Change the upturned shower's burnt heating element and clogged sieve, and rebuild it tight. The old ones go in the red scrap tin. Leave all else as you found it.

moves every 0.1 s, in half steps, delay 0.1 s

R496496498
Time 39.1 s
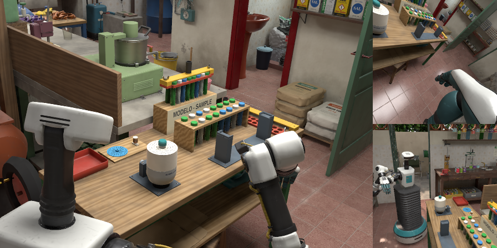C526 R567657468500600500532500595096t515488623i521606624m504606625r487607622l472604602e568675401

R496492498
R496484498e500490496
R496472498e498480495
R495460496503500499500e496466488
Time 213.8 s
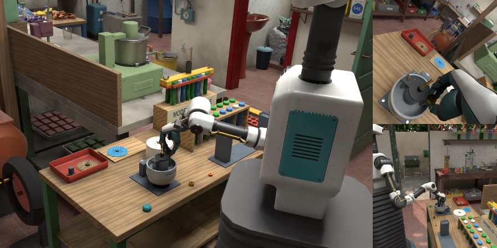C526 R495688576498600501420498559012t511533624i524561625m506561625r490540561l479540556e593656542

R497496497500544500500t509521493i498492497l500500498
R497496497502544501500r500501497l500501498
R497496497502544501500t512521493l500501498
R497496497501542498500
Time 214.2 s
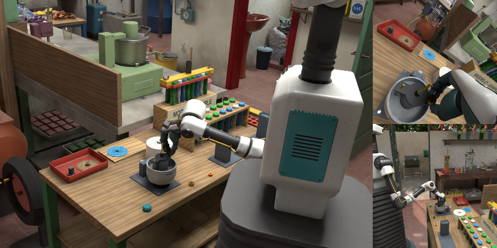C526 R495688576499600501440498580011t508534624i524559625m506561625r490541558l479540553e585663532

R495496496500528500500t514520493m499488495r500501498l500501498
hold
Rt517520493i498492497m499488494r500501499l500501499
hold
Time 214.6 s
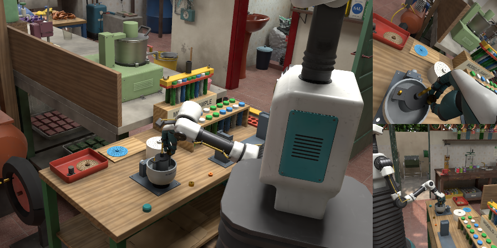C526 R495689576499600502453498588010t507535623i524560625m506559625r490542556l478541551e579666527

hold
R499498497t518520492i498491497m500490495r499501499
R499498497500500500500
hold
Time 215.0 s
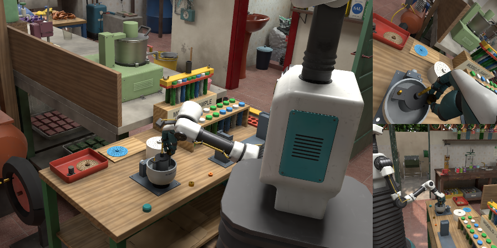C526 R495689576499600502453498588009t508535623i524560625m505559624r490543556l478542551e579666527

hold
R494496498500498500500t515518494m500491496
R493494497t507508498i499496498m500496498
R493494497500500500500t500499500i500501500m500501500
R493490497500504500500t500498500i500503500m500503500
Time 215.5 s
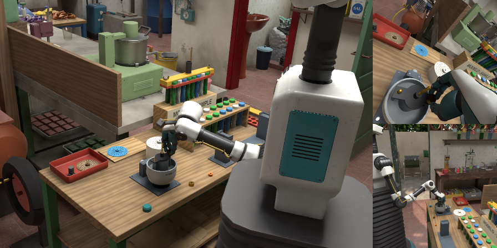C526 R495689576499600502452498588010t508535623i524560625m505559624r489543556l478542551e580665527

R496478498t501496500i500505500m500505500
R504470502t504493500i500507500m500508500r500499502l500499501
R524488514500504500500t506493501i500505501m501507501r500498506l501498505
R548522526500508500500t505496501i499502501m501503501r500499504l501499504
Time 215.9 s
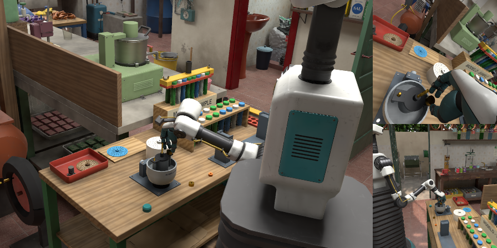C526 R495686576499600502453498588020t509530623i525566625m505565624r490542556l478542551e579665528

R569564522500514500500t504499501r501498504l501498504
R579590509500518500500r500499505l501498503
R578606480500520500500
R564602460500518500500l500500502
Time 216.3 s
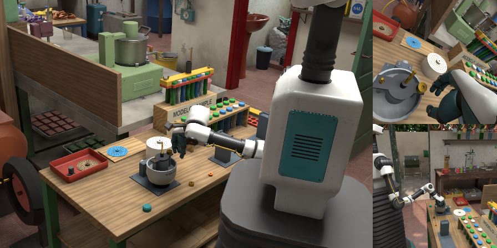C526 R506696580499600501461498592027t514526624i524568626m506568625r490540562l479539556e592662531

R547584448500514500500r500500502
R533560453501510498500l500500501
R515532469l500501501
R505514487
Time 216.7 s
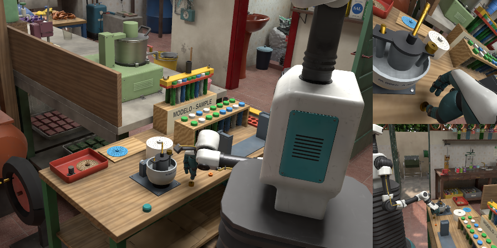C526 R517713572499600502470498595027t514526624i524568626m506568625r490540566l478538558e600666519

hold
hold
hold
R498514499
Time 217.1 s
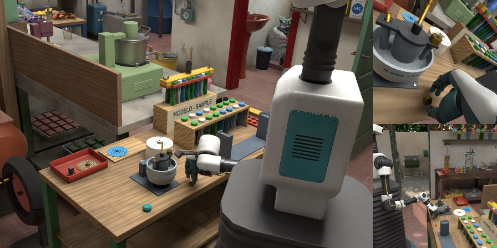C526 R518715571500600502471498596027t514526624i524568626m506568625r490540566l478539559e601666517

R499530497t501505500i500494500m500495500
R499530497
R498514499t500505500i500494500m500495500
R498504499t500504500i500494500m500495500
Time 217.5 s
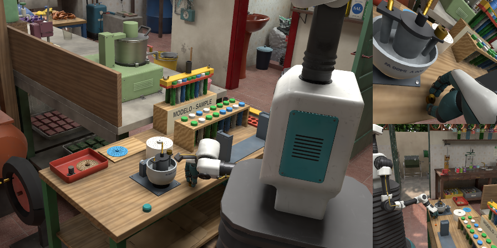C526 R518720571500600502471498596018t515530624i524563626m506563626r490540566l478539559e600667515

Rt500499500m500495500
Rt501504499i500497499m500498499
Rt501512497i499496498m500497498r500501498l501500498
Rt502520494i499494497m500495497r500500497
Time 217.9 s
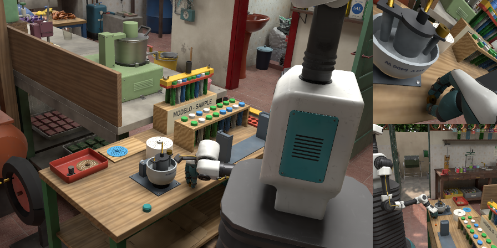C526 R518720571500600502471498596016t515529625i524559626m506561626r490540566l478539559e600667515

Rm500493497r500500497l501501497
R499492497500498500500i498491497m500491496r500500497
R499470497500492500500r500500497l500500498
R495440496500480500500r500500497l500500498
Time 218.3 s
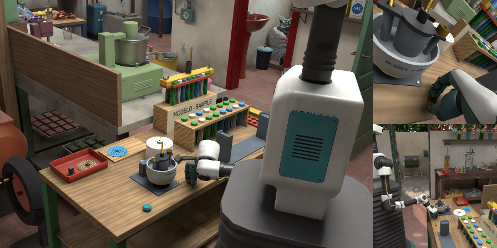C526 R518720571500600501471499596013t515532624i524560625m506561625r490540563l479540556e600667515

R489402491500456500500r500500497l500500498
R480376481500432500500
R466372467500414500500r500501497l500501498
R453384457500408500500
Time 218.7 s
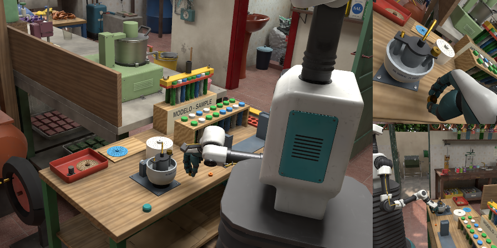C526 R516704570499600502447498585013t515532624i523559625m507561625r490540559l479540554e608661526

R433402453498404499500
R411416454498400499500r500501499l500501498
R391440470498406499500
R383470495499418502500
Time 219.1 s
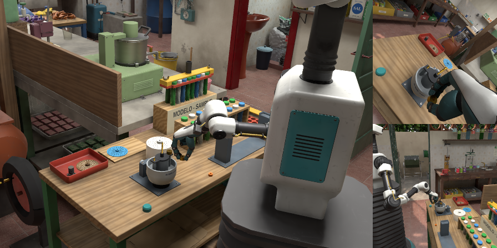C526 R505684561499600501407499537013t515532624i523559625m507561625r490541557l478541552e608646548

R390496510497434501500t501517494r500501499
R416516515499452502500
R448526511499470502500
R478520506
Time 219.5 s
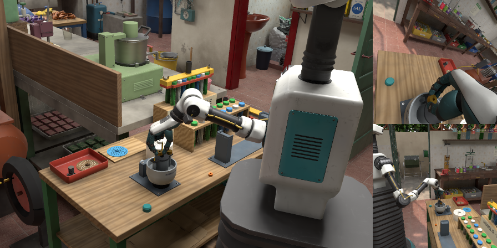C526 R484683562499600500401499488013t515532624i523559625m507561625r490542556l478542551e582655545

hold
hold
hold
hold
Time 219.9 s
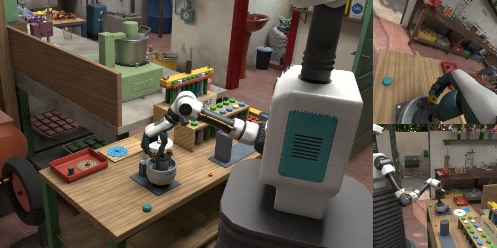C526 R482685563498600500401498485013t515532624i523559625m507561625r490542556l478542550e580655544

R501498498
hold
R500498496500498500500i499493497r499501500
R498500495
R498502495
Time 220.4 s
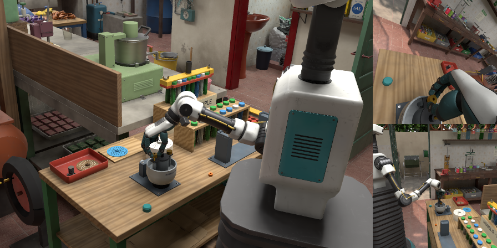C526 R482685563498600500401498485013t515532624i524559625m507561625r490542556l478542550e580655545

R500504496
R501504498
R501508498
R501508498
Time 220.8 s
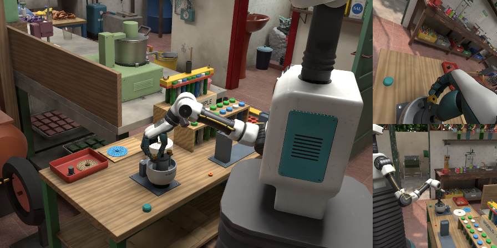C526 R482687562498600500401498484013t515532624i524559625m507561625r490543556l478542550e580656544

R499506497
R499502497
hold
Ri499494498
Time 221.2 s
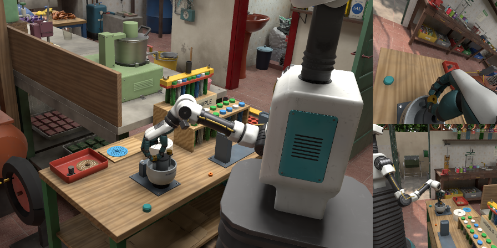C526 R482688562498600500401498484013t515532624i524559625m507561625r490543556l478542550e580656543

hold
R499498497500502500500
R499498497500518500500
R499500497500540500500
R499500497500556500500
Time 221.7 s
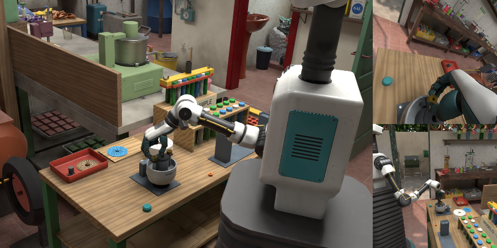C526 R482688562498600500400498491013t515532624i524559625m507561625r490543556l478542550e580657542

R499500497500560500500t501516495i499495499
R501498498500544500500t500507498i499498499m500496498
R500498500t500499500i500501500m500501500
R499496502501498498500t500497500i500503500m500502500
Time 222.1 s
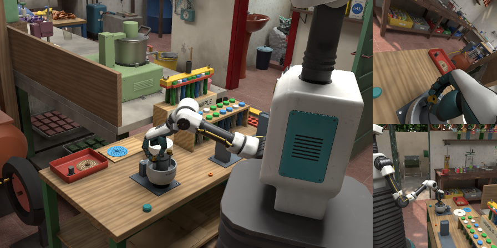C526 R482688562498600500403498524014t515532624i524559625m507562625r490543556l478542550e579662533

R497496501501484498500t501495500i500504500m500504500
R485496494501482498500t500494500i500508500m500506500r500499502l500499501
R469498481t500495500i500506500m500504500r500500504l501498505
R459496479t500498500r500499505l500498504
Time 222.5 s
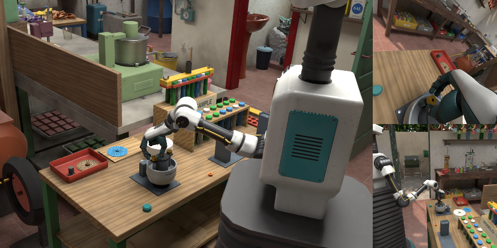C526 R481688562499600500401499516026t515525624i524566625m507567625r490542557l478541551e578662534

R457496489r500499503l501499506
R464496509t501506499r501497504
R474498526t499507499i500501500r500498503l501499504
R494498536t497506499r500499503l500500502
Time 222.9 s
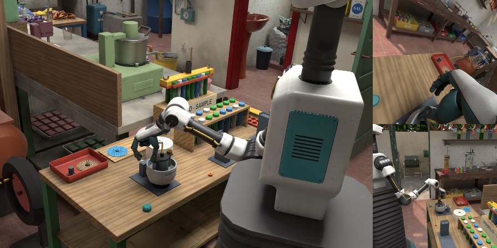C526 R473688561499600500401499516030t519523624i524568625m507568625r490540563l479540558e569663529

R513498538t495503500r500500502l500500501
R530498526
R538498507t496498501r500500501
R535496484t499497501
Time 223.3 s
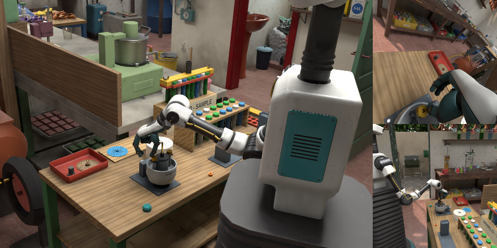C526 R475688567499600500401499516023t514531623i524569625m507568625r490540565l478539559e570661535

R524496469t501495501
R505496461
R488496460t505496500
R471496471t507500500
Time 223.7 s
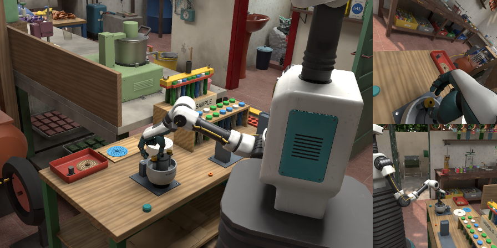C526 R480688563499600500401499516031t509522625i524569625m507568625r490540566l478539559e576662534

R462496487t507504500
R464496509t505507499
R473496528t502508499
R494498536t500505499
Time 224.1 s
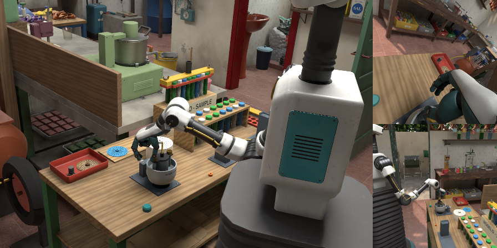C526 R473688561499600500401499516030t519524624i524569625m507568625r490540566l478539559e569664529

R511496537
R528498522t496500500
R537498505t496497501
R535498484t496495501
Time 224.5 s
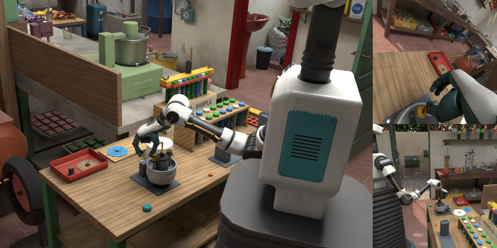C526 R475688567499600500401499516021t517533623i524569625m507568625r490540566l478539559e570661535

R526498468t498491502
R509498458t500490502
R492498456t505490502
R474498468t508496501
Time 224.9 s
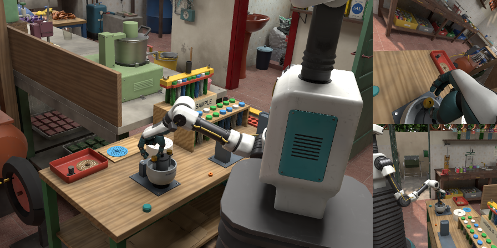C526 R479688562499600500401499516033t509520625i524569625m507568625r490540566l478539559e575663532

R463496485t508501500
R464496509t505504500
R474498526t502506499
R494498534t500505499
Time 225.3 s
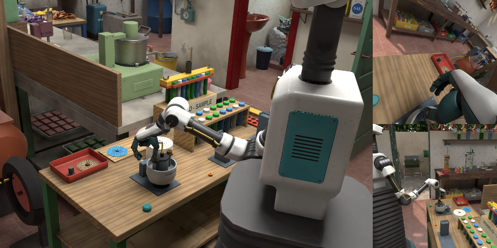C526 R473688562499600500401499516032t521521625i524569625m507568625r490540566l478539559e568663530

R513498536t495505499
R529498525t492502500
R539498510t491498501
R536500487t493494501
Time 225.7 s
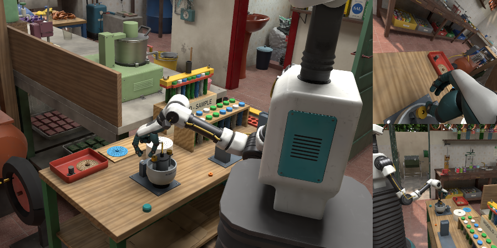C526 R475688567499600500401499516021t518533623i524569625m507568625r490540566l478539559e570661535

R528498468t496491502
R509498458t499492502
R490496457t503495501
R472498469t505498501
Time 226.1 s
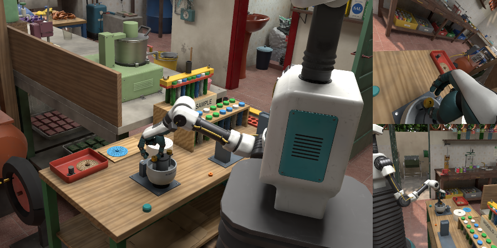C526 R479688562499600500401499516033t508520625i524569625m507568625r490540566l478539559e575663532

R463498485t507502500
R465498507t506507500
R474496526t503510499
R492496536t500512498
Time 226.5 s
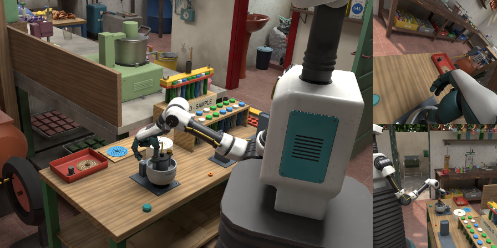C526 R474688561499600500401499516036t519518626i524569625m507568625r490540566l478539559e569664529

R510496539t495510498
R530498527t492505499
R546498510t494500500
R545496486
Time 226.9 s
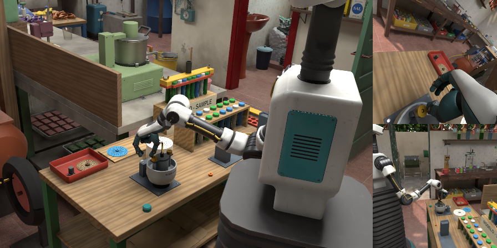C526 R476688568499600500401499516023t515531623i524569625m507568625r490540566l478539559e570661535

R534496464t498497500
R517496464t500496500
Rt502496501
R500498496
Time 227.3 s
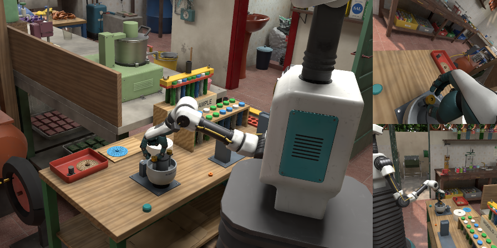C526 R482688563499600500401499516027t513527624i524569625m507568625r490540566l478539559e579661535

hold
Rt501500500
hold
hold
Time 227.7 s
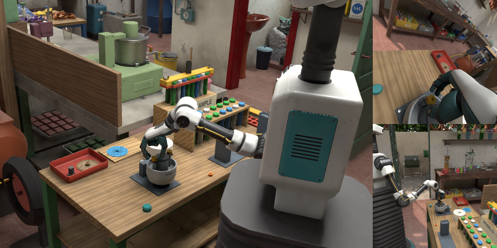C526 R482688563499600500401499516028t515525624i524569625m507568625r490540566l478539559e579661535

R500496496
R502496496
hold
R501498498
hold
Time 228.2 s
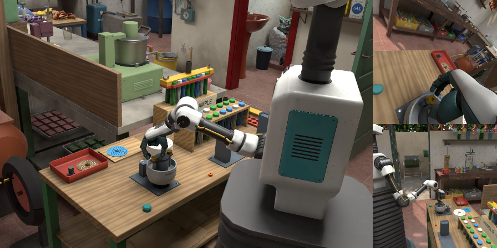C526 R482688563499600500401499516028t515525624i524569625m507568625r490540566l478539559e579661535

hold
R484498487
R466498477
R456498482
R458498496
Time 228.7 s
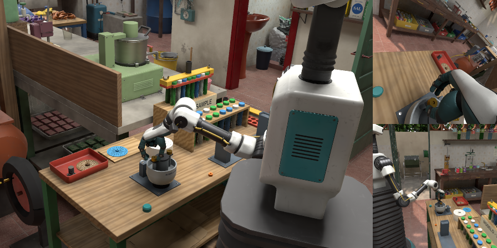C526 R479688561499600500401499516030t515523625i524569625m507568625r490540566l478539559e575663532

R468496515t500505499
R481496531t499507499
R499498539t497506499
R517498537t494504499
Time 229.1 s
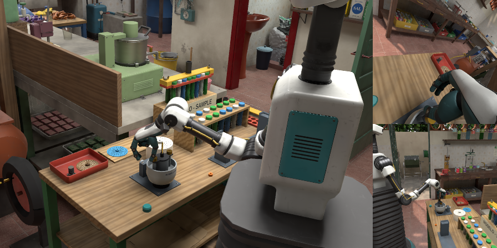C526 R473688563499600500401499516027t520526624i524569625m507568625r490540566l478539559e568662532

R533498520t493500500
R539498501t495497501
R532496481t498495501
R521496465t500495501
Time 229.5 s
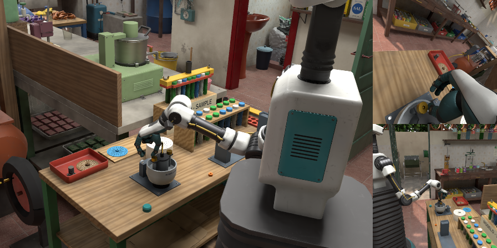C526 R477688567499600500401499516023t513530623i524569625m507568625r490540566l478539559e573661536

R502498460t502495501
R484498461t505496501
R467496475t507500500
R459496494t507504500
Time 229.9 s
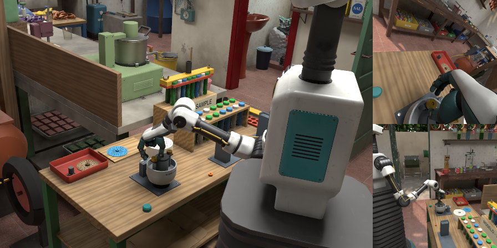C526 R479688561499600500401499516033t509520625i524569625m507568625r490540566l478539559e575663532

R464496518t504506499
R478498532t501506499
R502498538t499504499
R520498534t496502500
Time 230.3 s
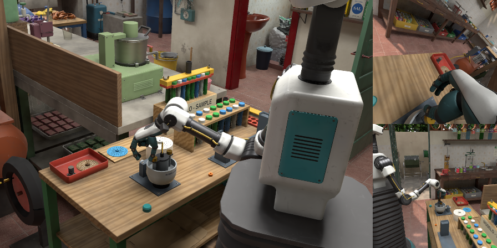C526 R472688562499600500401499516028t520525624i524569625m507568625r490540566l478539559e568663530

R538498518
R547498502t496497501
R543498479t498494501
R531498461503492499500t499493501
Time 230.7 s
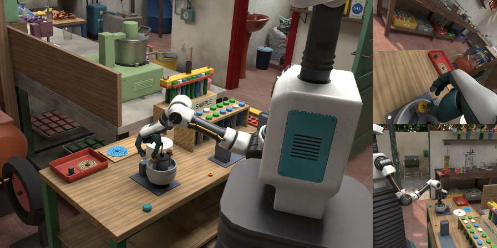C526 R479688567499600500401499516024t514529624i524569625m507568625r490540566l478539559e577660537

R517496464521458502500t500496501
R510496476538424503500t501499500
R506496492533436503500
R501496498515468500500
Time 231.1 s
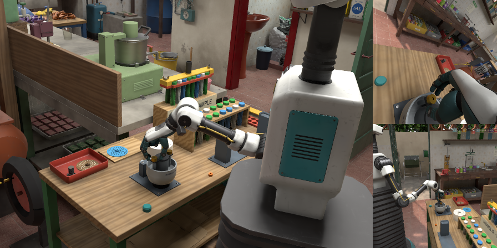C526 R482688562497599512400498491029t514524625i524569625m507568625r490540566l478539559e581661536

hold
R499498497500500500500
hold
hold
